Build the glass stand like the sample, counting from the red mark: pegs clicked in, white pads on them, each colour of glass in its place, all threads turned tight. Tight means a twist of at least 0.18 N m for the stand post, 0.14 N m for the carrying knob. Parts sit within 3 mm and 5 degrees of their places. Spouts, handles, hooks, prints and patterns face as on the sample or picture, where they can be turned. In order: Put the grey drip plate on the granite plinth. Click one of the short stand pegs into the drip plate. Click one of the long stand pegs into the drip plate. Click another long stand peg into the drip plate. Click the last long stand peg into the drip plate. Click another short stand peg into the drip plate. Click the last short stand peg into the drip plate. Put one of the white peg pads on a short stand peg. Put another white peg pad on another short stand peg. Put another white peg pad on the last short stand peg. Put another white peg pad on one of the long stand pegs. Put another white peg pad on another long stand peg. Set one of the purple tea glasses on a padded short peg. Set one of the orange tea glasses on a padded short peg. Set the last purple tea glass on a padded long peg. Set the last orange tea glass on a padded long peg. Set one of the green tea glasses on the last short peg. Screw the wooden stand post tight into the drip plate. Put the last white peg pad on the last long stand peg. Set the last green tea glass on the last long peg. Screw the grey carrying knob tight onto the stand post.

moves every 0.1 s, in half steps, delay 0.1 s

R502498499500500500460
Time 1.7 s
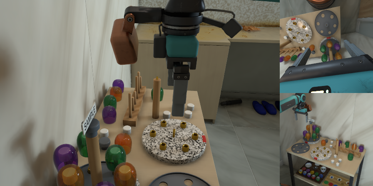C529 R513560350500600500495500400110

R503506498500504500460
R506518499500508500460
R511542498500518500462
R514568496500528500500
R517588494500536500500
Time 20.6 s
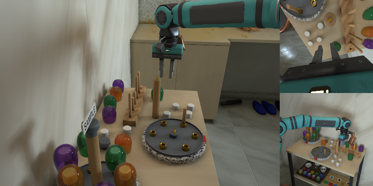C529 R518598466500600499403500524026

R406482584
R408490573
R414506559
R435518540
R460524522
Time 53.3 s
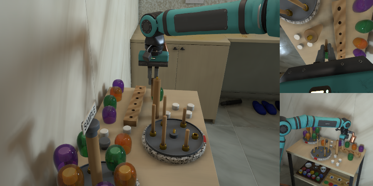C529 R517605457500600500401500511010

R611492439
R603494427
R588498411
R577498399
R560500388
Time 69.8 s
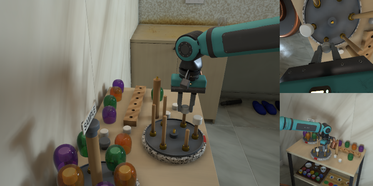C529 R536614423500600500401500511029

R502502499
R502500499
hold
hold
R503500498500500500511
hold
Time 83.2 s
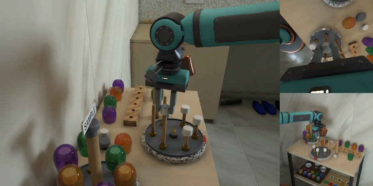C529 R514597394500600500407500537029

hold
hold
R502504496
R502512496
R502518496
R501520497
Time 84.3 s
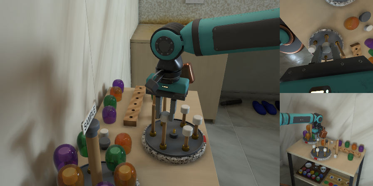C529 R514603394500600500407500537029

hold
R502506499
R502502499
R502500499
hold
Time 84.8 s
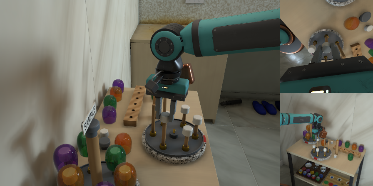C529 R514603393500600500407500537029

hold
R502500499500500500511
hold
hold
hold
R502488499
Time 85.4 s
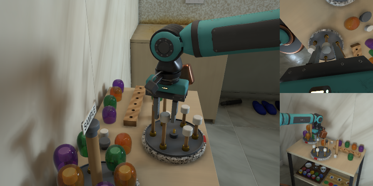C529 R514603394500600500407500537040

R502476499
R498458501
R492444502
R472450512
R445472525
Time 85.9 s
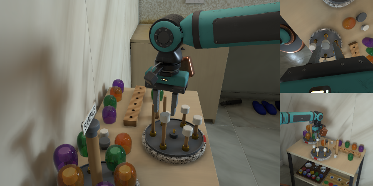C529 R511594395500600500407500537040

R420506535500500500504
R406536541
R400552543
R398558544
R400560543
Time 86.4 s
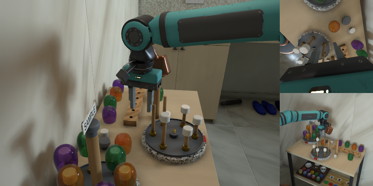C529 R492602404500600500407500537044

R402562543
R406566541
R407572540
R416574535
R433574529
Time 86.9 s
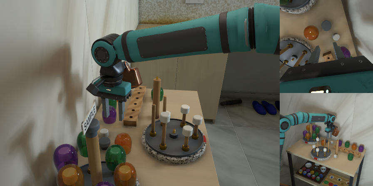C529 R468620414500600500407500536044

R455562518
R476546510
R490526504
hold
R502502499
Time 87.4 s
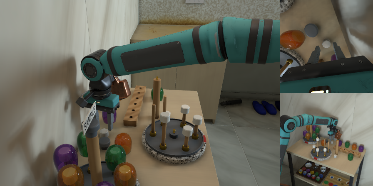C529 R464628416500600500407500537044

hold
hold
R501512497
R501526497
R501536497
R502534499
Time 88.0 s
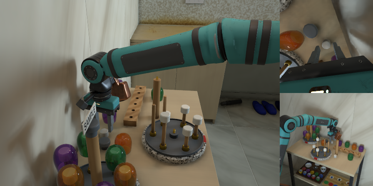C529 R464631416500600500407500537044

R502522499
R502510499500500500480
hold
hold
hold
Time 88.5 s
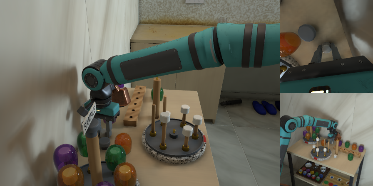C529 R464636416500600500407500537029

R503496498
R503484498500498500493
R506468499500498500504
R517442497
R532420495
R553406491
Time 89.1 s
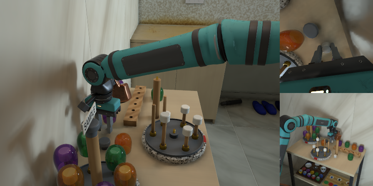C529 R467625416500600500407500536029

R571402489
R584408488
R589414488
R593420487
R597424485
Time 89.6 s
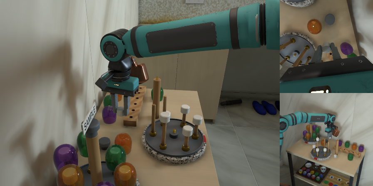C529 R484608414500600500407500536029

R597426485
R597434485
R586450487
R573470488
R547494492
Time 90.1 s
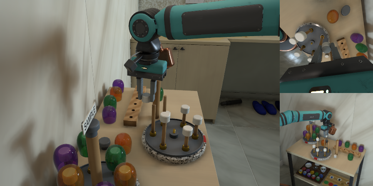C529 R505595411500600500407500536029

R527508495
R511510498
hold
hold
R502498496
hold
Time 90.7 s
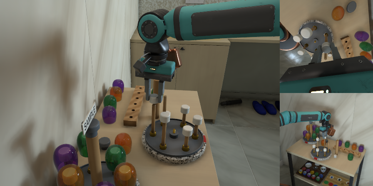C529 R507597411500600500407500536029

hold
hold
R502504499
R503512498
R503520498
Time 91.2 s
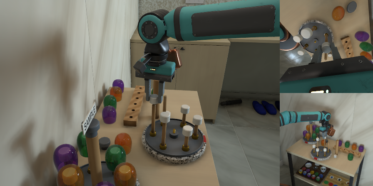C529 R507598411500600500407500536029

R503520498
R501520497
R501522497
R501524497
R502524499
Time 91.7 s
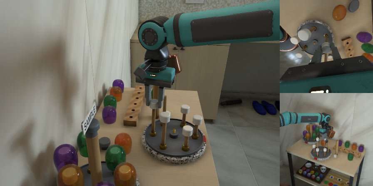C529 R507603410500600500407500536029

hold
hold
R502506499
R502502499
R502500499
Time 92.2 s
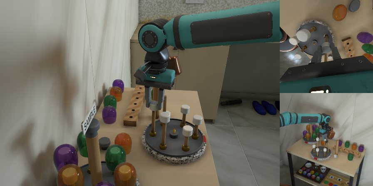C529 R507603410500600500407500536029

hold
hold
R503500498500502500511
hold
hold
hold
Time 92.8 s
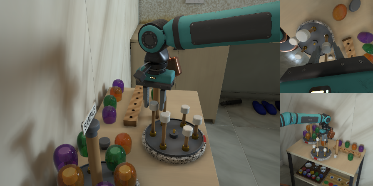C529 R507604410500600500407500537040

R502488499
R502474499
R497456502
R488442507
R467448523
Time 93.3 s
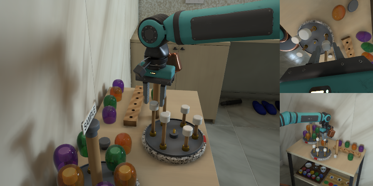C529 R506597411500600500407500537040

R439470542
R414498559500500500531
R401520568
R400532571
R400540571
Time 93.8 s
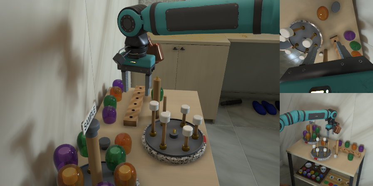C529 R488597424501600499407501536071

R404550568
R408562564
R421570555
R439574542
R460566527
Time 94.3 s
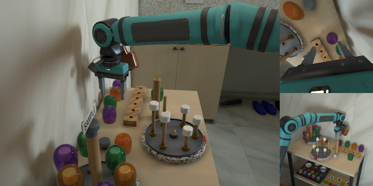C529 R469611438501600499407501536071

R480552513
R493532504
hold
hold
hold
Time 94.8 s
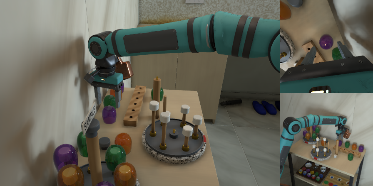C529 R466619440500600500407500537071

R502488499
R502478499
R502468499
R501468497
R501488497
R501512497
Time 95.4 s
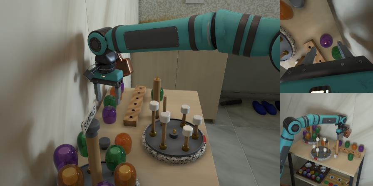C529 R466614440500600500407500537071

R502526499
R502522499
hold
R503502498
hold
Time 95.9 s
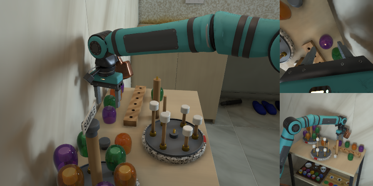C529 R466619440500600500407500537071

hold
R501498497
R501500497
R501510497
R502522499
R502538499
R503548498
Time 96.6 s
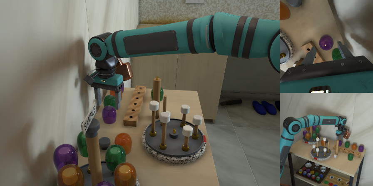C529 R466623440500600500407500537071

R503548498
R502538499
R502522499
R502512499
hold
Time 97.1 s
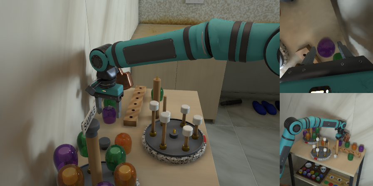C529 R466631440500600500407500537071

R502500499501500502483
hold
hold
R501496497500498500500
R501494497
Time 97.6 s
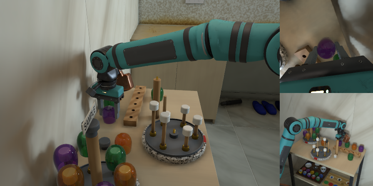C529 R466631440500600500407500536057

R501482497500500500497
R505464497500504500500
R510432494500508500500
R518406487500512500500
R529390478502514499500
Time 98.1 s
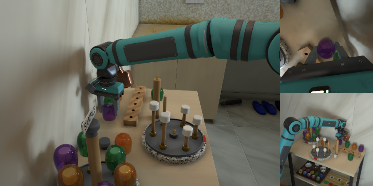C529 R467622439500600500408500540056

R542386469502516499500
R558394457500516500500
R570402450500518500500
R581414441500518500500
R586426438500516500500
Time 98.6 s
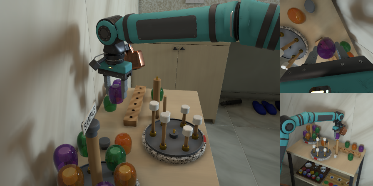C529 R478601431500600500414500550056

R593436434500516500500
R596444432500516500500
R599454428500516500500
R601460427499516498500
R602468426499516498500
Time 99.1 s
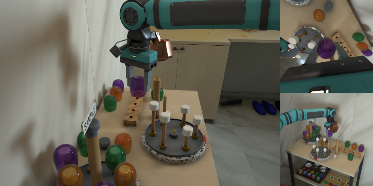C529 R499588416499600501421499561056

R604476425499516498500
R604488425500516500500
R602502426500516500500
R595522433500516500500
R581544441500516500500
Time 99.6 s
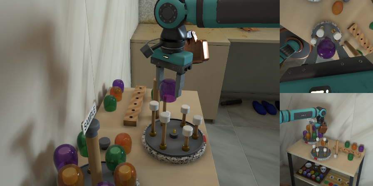C529 R524587398500600501430499572056

R560564456499514498500
R539572472499512498500
R521562485499508498500
R510544494500506500500
R505520497
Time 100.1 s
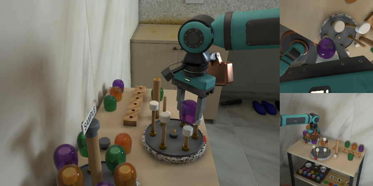C529 R532600392500600500436500577056

hold
R502498499
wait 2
R502512499
R502528499
R502548499
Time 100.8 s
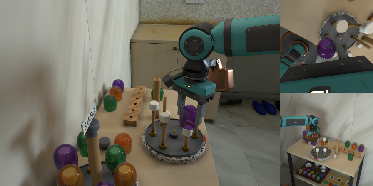C529 R532604392500600500437500578056

R502560499
R502560499
R502554499
R502538499
R502526499
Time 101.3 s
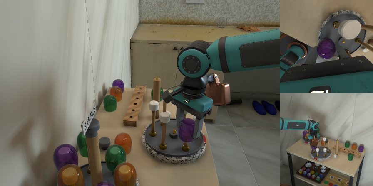C529 R532617392500600500437500578056

R502512499
hold
hold
R502500499500500500511
hold
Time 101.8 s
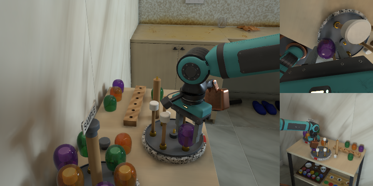C529 R532618392500600500437500578067

hold
hold
R502496499
R502484499
R502468499
R502438499
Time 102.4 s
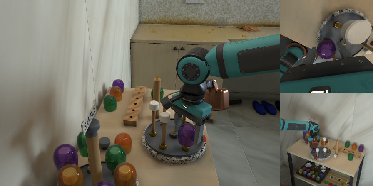C529 R532616392500600500437500578067

R499414503
R491408515
R479416534500500500504
R458438558
R445454578
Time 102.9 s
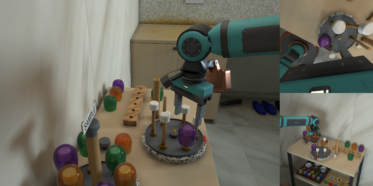C529 R528599397500600500437500578071

R435474594
R431488598
R431498601500492500500
R431504601500484500500
R431510601501476502500
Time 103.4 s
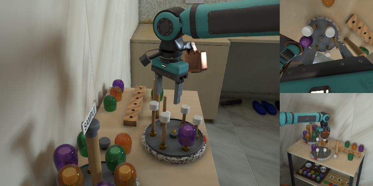C529 R515596417501600500435501576071

R431514598501472502500
R431518598501468502500
R431518598501468502500
R430520597501468502500
R430522597501468502500
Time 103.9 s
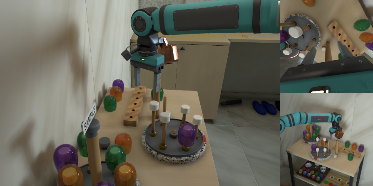C529 R497600442500600499418500557071

R432524596503468501500
R433526597503468501500
R435528596500468500500
R432530596500466500500
R433534593501466502500
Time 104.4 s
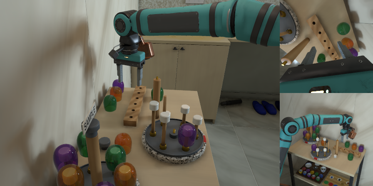C529 R481607464500600499406501534071

R436538591501468502500
R446542580501472502500
R457544564501476502500
R472538538501482502500
R486528520501488502500
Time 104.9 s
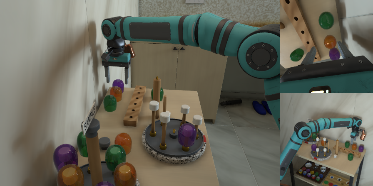C529 R470616481500600500401500514071

hold
R500504500
hold
hold
R502510499
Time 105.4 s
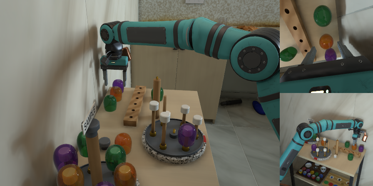C529 R469619482500600500401500511071

R502522499
R502540499
R501548497
R501546497
R501538497
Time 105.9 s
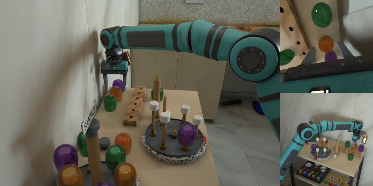C529 R469628482500600500401500511071

R502522499
R502512499
hold
R502498499502500499482
hold
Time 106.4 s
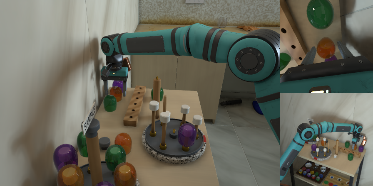C529 R469631482500600500401500511071

hold
hold
R501494497
R502482496
R503464493
